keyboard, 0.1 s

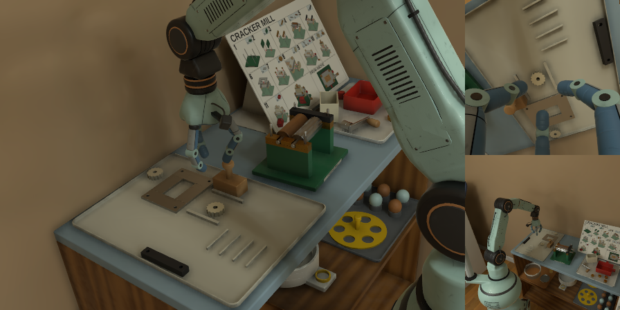R -91 543 897, 1 100 -1, -100 1 3, 43, tips 0 -30 146, 25 15 147, -25 15 146. Base. Camera 713, -5 52 86, 100 9 0

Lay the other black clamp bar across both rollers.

> a16 f9 s18 q8 x1
